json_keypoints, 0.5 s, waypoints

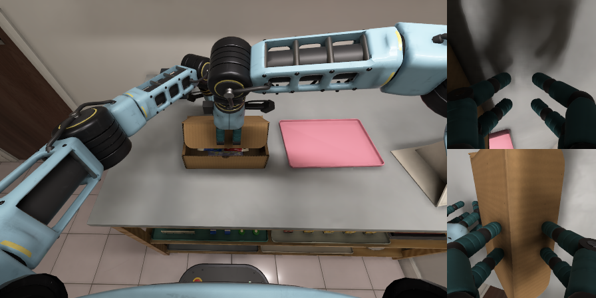R 462 -8 959, 31 0 -95, -95 -1 -31, 46, tips 19 -31 131, 19 31 131, -19 32 131, -19 -31 131. L 653 -1 840, 25 -34 -91, 97 2 26, 24, tips 19 20 131, 19 -20 131, -19 -19 131, -19 20 131. Base. Head 1 55. Camera 126 1 1341, 58 1 -82, 1 -100 0
{"right": {"points": [424.3, -7.9, 1073.4, 493.1, -7.7, 969.7, 430.5, -8.3, 949.1], "thumb": [18.6, -30.9, 130.9], "index": [18.6, 31.2, 130.8], "middle": [-18.6, 31.8, 131.0], "ring": [-18.6, -30.5, 130.8]}, "left": {"points": [623.6, 40.0, 948.4, 674.4, -0.4, 845.2, 632.2, -1.1, 833.9], "thumb": [18.7, 19.9, 131.1], "index": [18.6, -19.9, 130.8], "middle": [-18.6, -19.4, 130.9], "ring": [-18.6, 20.3, 131.1]}, "base": [0.0, 0.0, 0.000], "head": [0.010, 0.954]}

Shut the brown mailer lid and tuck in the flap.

{"right": {"points": [435.3, -8.8, 1055.5, 504.4, -7.6, 952.3, 443.4, -8.2, 931.5], "thumb": [18.6, -29.9, 130.9], "index": [18.6, 30.5, 130.8], "middle": [-18.6, 29.2, 131.0], "ring": [-18.6, -30.2, 130.8]}, "left": {"points": [623.9, 39.8, 948.3, 674.9, -0.6, 845.1, 632.3, -1.3, 833.7], "thumb": [18.7, 20.7, 131.2], "index": [18.6, -20.1, 130.7], "middle": [-18.6, -20.5, 131.1], "ring": [-18.6, 20.4, 131.1]}}
